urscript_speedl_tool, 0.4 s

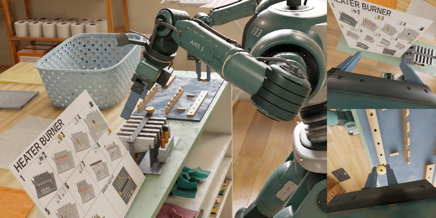R 112 709 1896, 0 100 0, -95 0 30, 24. L -92 479 1140, -46 88 11, 25 1 97, 110. Base. Camera 792, -2 40 92, 100 5 0

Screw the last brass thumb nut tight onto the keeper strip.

speedl(in_tool([0.238, 0.033, -0.046, -0.01, 0.02, -0.02]), a=5) # right
rq_move(255) # right
speedl(in_tool([0.000, 0.000, 0.000, 0.00, 0.00, 0.00]), a=5) # left
rq_move(0) # left
set_base([0.000, 0.000, 0.000])
